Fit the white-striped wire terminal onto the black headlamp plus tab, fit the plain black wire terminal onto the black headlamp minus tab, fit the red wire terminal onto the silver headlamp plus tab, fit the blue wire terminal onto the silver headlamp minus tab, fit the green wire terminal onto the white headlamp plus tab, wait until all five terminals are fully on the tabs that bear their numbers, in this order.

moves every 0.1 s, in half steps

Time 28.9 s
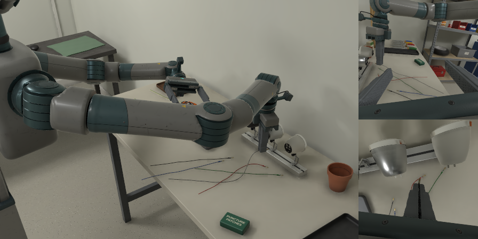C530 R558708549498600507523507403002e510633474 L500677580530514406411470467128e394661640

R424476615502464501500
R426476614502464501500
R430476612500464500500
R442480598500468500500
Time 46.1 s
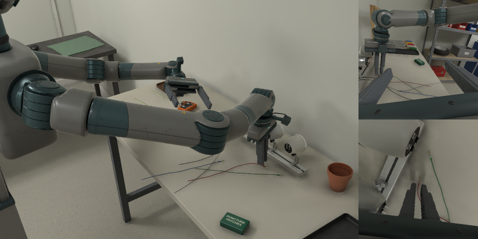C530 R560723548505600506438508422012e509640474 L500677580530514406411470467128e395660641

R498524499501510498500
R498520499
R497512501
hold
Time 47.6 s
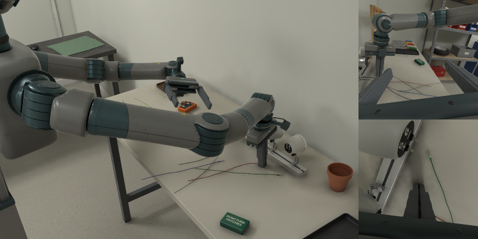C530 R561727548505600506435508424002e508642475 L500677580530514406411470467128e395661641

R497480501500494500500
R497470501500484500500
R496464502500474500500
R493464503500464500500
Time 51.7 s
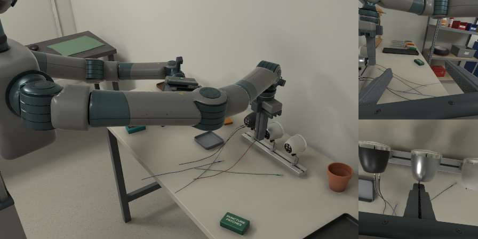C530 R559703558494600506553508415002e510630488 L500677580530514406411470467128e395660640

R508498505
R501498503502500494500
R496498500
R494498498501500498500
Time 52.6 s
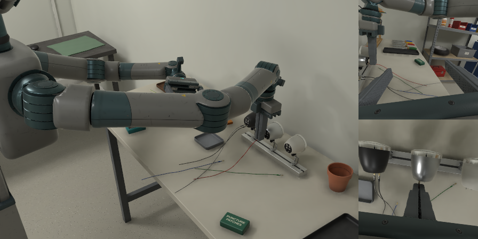C530 R559703558496600506553508415002e510630485 L501677581530514406411470467128e394660641

hold
hold
R494496498500500500510
R494496498500500500506
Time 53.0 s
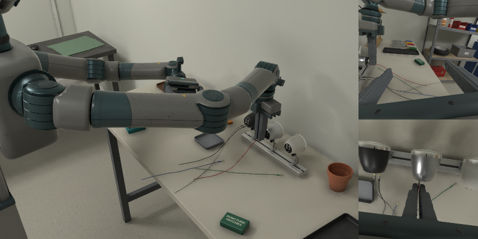C530 R559703558496600507553508415012e510630484 L500677580530514406411470467128e394660641

R496494500
R497490498
R491480499500502500500 L498498499
R481468497500504500500
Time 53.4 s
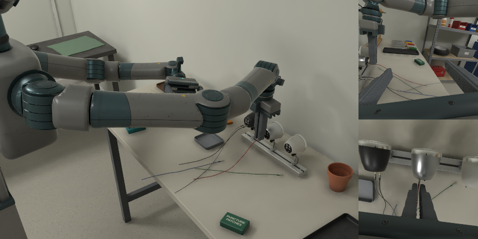C530 R558702557496600507552508415006e510629484 L500677580530514406411470467128e394660641

R456464498500510500515
R424468496500516500500e503488454
R394480498500520500500
R375494498500522500500
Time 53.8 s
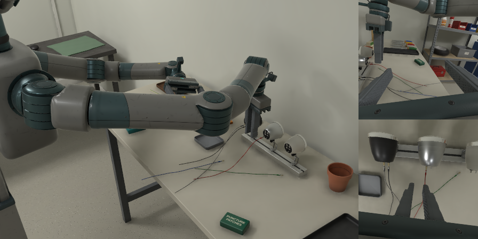C530 R549697557497600507546508411021e511627476 L500677580530514406411470467128e395660641

R373514502499524502500
R386538500499524502500
R412562500501522503500
R438586500501520503500
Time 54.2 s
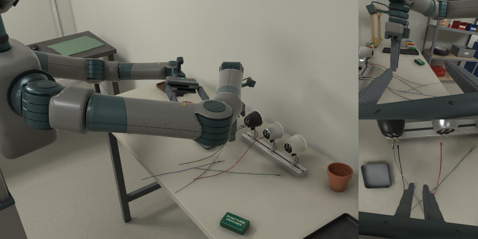C530 R530702557498600507534507406021e510631469 L500677580530514406411470467128e395660640

R462594500502516501500e492546502
R478590500
R488572500500506500500
R494550501
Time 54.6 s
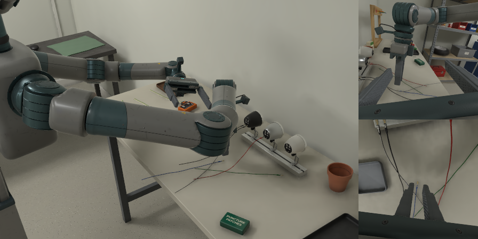C530 R526717557498600508527508404021e509638469 L501677580530514406411470467128e395661641

R496530500
R497512501
hold
hold
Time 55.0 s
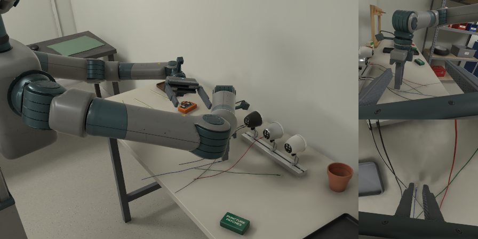C530 R525721557498600507526508404021e509640469 L500677580530514406411470467128e395661641

hold
R495508504500498500491
R493518507
R493526507500498500500
R494526506500498500500
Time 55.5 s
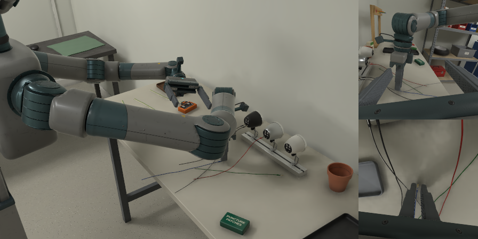C530 R525724558498600507527508404012e508642470 L500677580530514406411470467128e395661641

R492518502
R487510499
R478504493
R472500492
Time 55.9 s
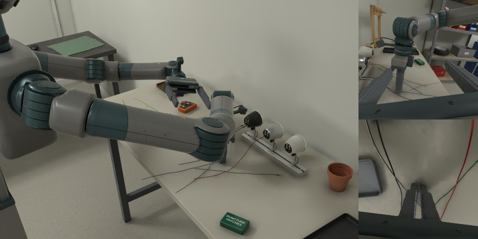C530 R523727558498600507527508404012e508643470 L500677580530514406411470467128e395661641

R474500493
R477500495
hold
hold
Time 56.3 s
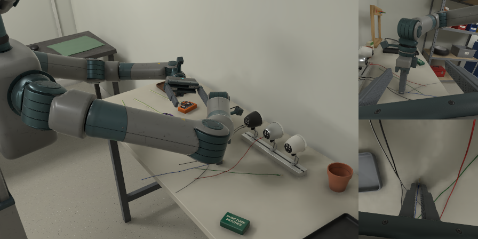C530 R520727557498600508527508404012e508643469 L500677580530514406411470467128e395661641

hold
R496500500500500500495
hold
hold
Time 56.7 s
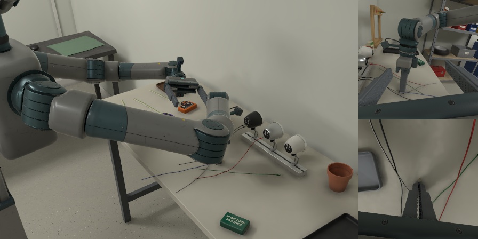C530 R520727557498600507527508404005e508644469 L500677580530514406411470467128e395661641

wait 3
R496500500500500500495
hold
hold
R497500501
R497496501
R500488500
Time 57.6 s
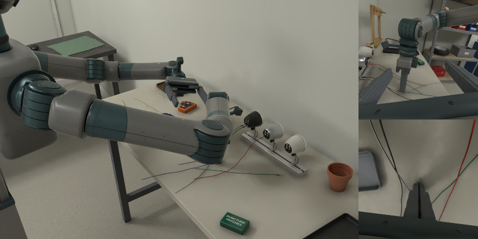C530 R520727556498600508527508404002e508644469 L500677580530514406411470467128e395661641

R510470499500496500500
R524442499502492501500
R543416497501488503500e511456505
R561398494501484503500e513446509
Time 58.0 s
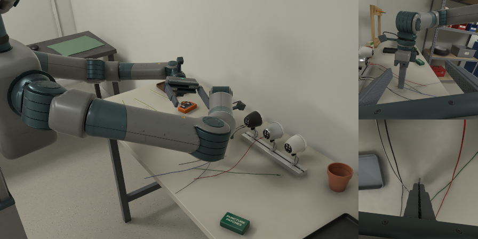C530 R522722556497600508530508405002e509640468 L500677580530514406411470467128e395661641

R576390492501480503500e515438517
R584392492501478503500e512446522
R595408490501476503500e510454533
R606434487501476503500
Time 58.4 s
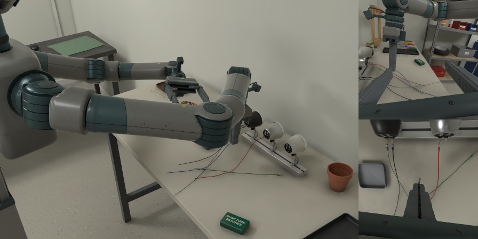C530 R535704555494600508540510409002e511630470 L500677580530514406411470467128e395660641

R609464487499480502500
R600490488499484502500
R578502493500488500500
R547508497
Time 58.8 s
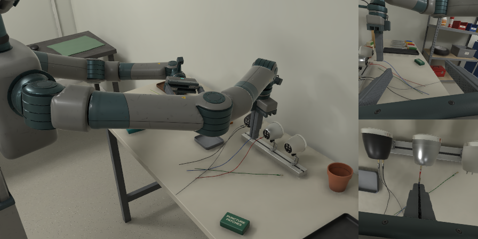C530 R554699553490599507551511415002e511628478 L501677580530514406411470467128e395660641

R522508500
hold
hold
hold
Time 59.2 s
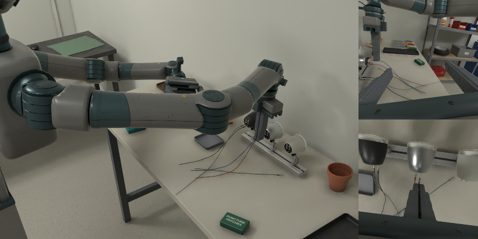C530 R558700553491599507552511415002e511628481 L500677580530514406411470467128e394660641

R497498501
hold
R497498501
R497502501
R497508501
R497512501499500502500
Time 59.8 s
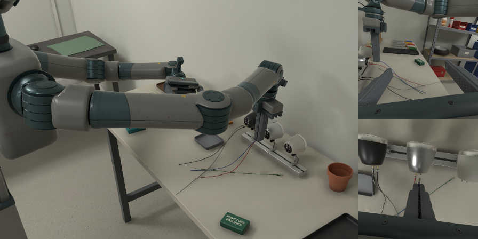C530 R558701553491599507552511415002e511629481 L500677580530514406411470467128e394660641

R499512502
R499508502
R499504502
R499500502
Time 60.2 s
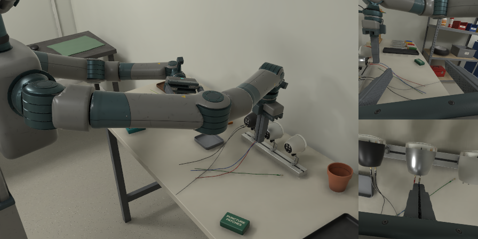C530 R558703554490599507552511415002e511630482 L501677580530514406411470467128e394660641

R501498503
R501498503
R502496504
R504496505
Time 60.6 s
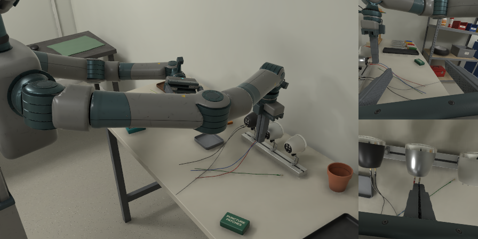C530 R559703554490599507552511415002e510630483 L500677580530514406411470467128e395660641

R506498506
R507498507500500496500
R511498509503500495500
R516498512506500494500
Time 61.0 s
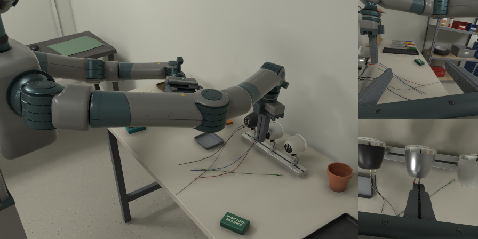C530 R559703554490599506552511415002e510630485 L500677580530514406411470467128e395660640

R520498513508500495500
R522498514508500495500
R522498514508500495500
R519498515
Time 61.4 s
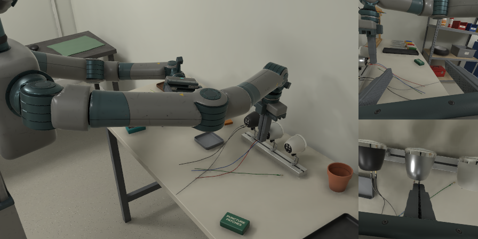C530 R560703555489599508553513416002e510630487 L500677580530514406411470467128e395660640

R519498515506502494500
hold
R517498514
R509498508504502493500
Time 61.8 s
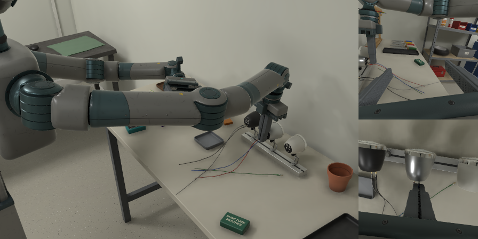C530 R561703555488599509553514416002e510630489 L500677580530514406411470467128e395660640

R502498504
R497498501503502495500
R494498498
hold
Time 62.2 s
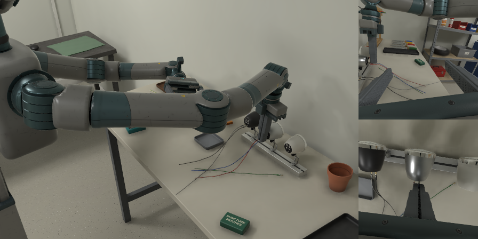C530 R561703555490599510552514416002e510630485 L501677581530514406411470467128e395660640

R494498501501500498500
L496496500
R494496498 L496496500
L496498500
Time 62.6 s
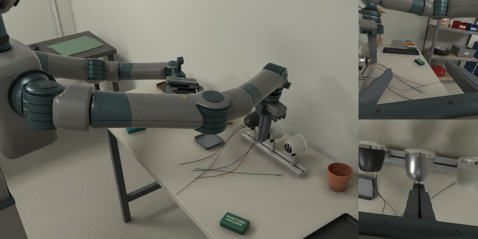C530 R561703555490599510552513416002e510630484 L501677580530514406411470467128e395660641

hold
hold
R494496498500500500510
R494496498500500500506
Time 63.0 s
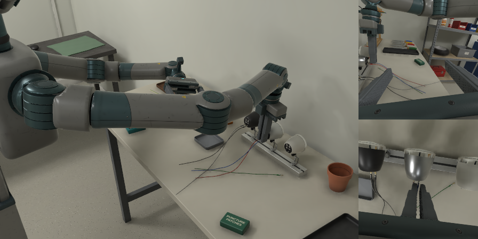C530 R561703555490599510552514416012e510630484 L500677580530514406411470467128e394661641

R493494500
R497490501
R500480496500504500500
R504468491498512499500
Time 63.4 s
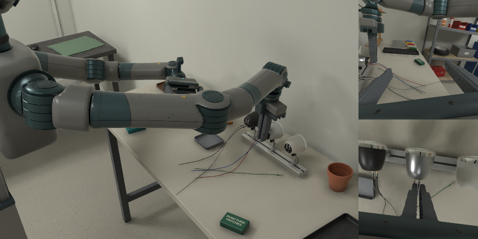C530 R560702555490599510551514415006e510630483 L500677580530514406411470467128e394661641

R509464475497524498515e507476493
R517468459494534498500
R523480441492542497500
R528492430492546497500
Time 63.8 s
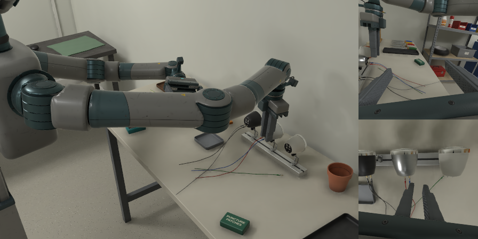C530 R564697548493599508534510406021e511626479 L500677580530514406411470467128e394660641

R528502427491548496500
R527514432491548496500
R520530444491548496500
R515550458492548495500
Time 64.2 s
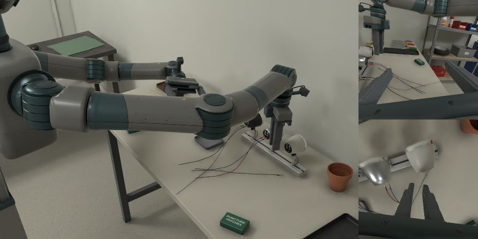C530 R569701537497600504507505400021e511627473 L500677580530514406411470467128e394661641

R509566470492548495500
R506574480493544496500
R503574488495534497500
R501574491497522498500e496532528
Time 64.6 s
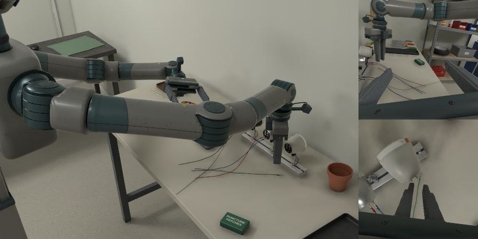C530 R570713534500600501483501401021e510632473 L500677580530514406411470467128e394661641

R499562494497512498500
R498546496498506499500
R496528500
R496514500
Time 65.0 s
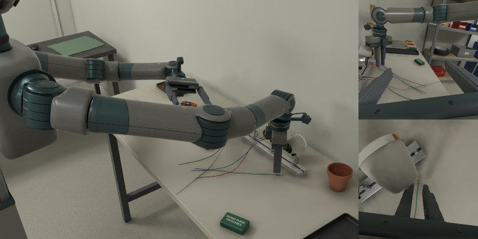C530 R571721533500600500479500402021e510636475 L500677580530514406411470467128e394661641

hold
hold
hold
R497506501500500500491
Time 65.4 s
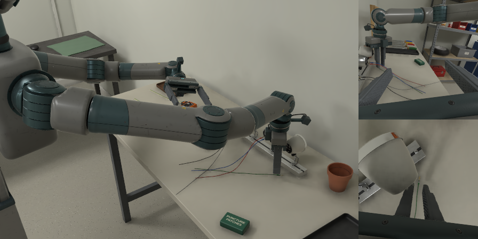C530 R570722533500600500480500402020e510636475 L500677580530514406411470467128e394661641

R497516501
R497524501
R497524498
R496520500
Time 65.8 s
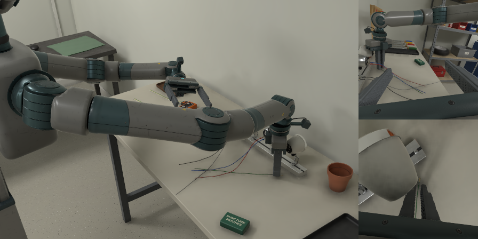C530 R571726533500600500479500402012e509638476 L500677580530514406411470467128e394661641

R496514500
hold
hold
hold
R497500501498498499496
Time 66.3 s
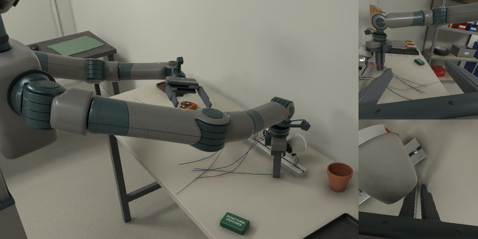C530 R570727533500600500479500402012e509639477 L500677580530514406411470467128e395661641

hold
hold
R497500501500500500500
hold
hold
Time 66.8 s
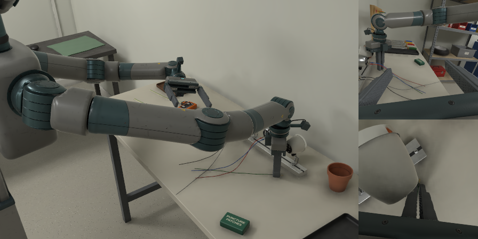C530 R571727533500600500480500402006e509639477 L500677580530514406411470467128e395661640

R497500501501500498494
hold
hold
R497500501500500500500
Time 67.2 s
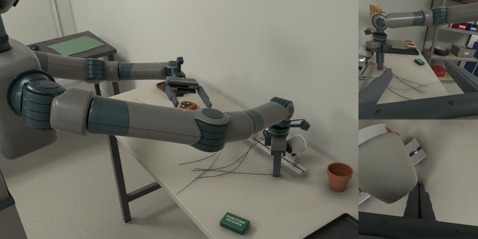C530 R571727533500600500480500402002e509639476 L500677580530514406411470467128e395661641

R497498501
R497494501
R497488501500498500500
R497474501500492500500
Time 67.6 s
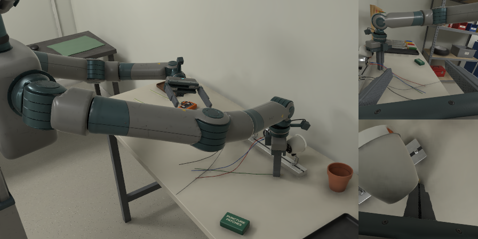C530 R571727533500600500480500402002e509639477 L501678580530514406411470467128e395661641

R496462500500484500500 L496496500
R496454500500472500500
R496452500500464500500
R498452499500458500500
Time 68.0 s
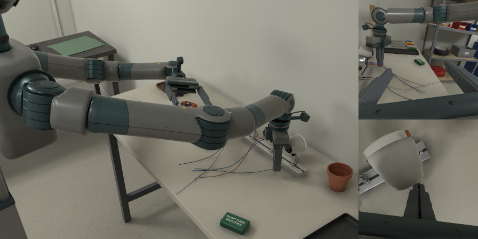C530 R571721533500600500493500400002e510636475 L500677580530514406411470467128e394661641

R497452501500456500500
R496454500500454500500
R494452498500454500500
R492452495500454500500
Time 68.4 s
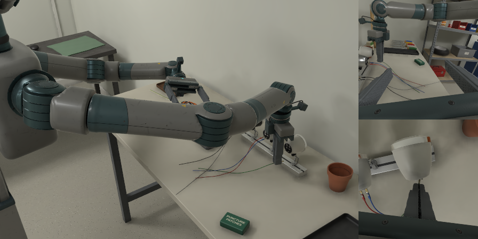C530 R570712533500600500523500403002e510633473 L500677580530514406411470467128e394661641

R490452494499456502500e502474494
R490456494500458500500e504472493
R493458496500460500500e504476500
R497468501500466500500
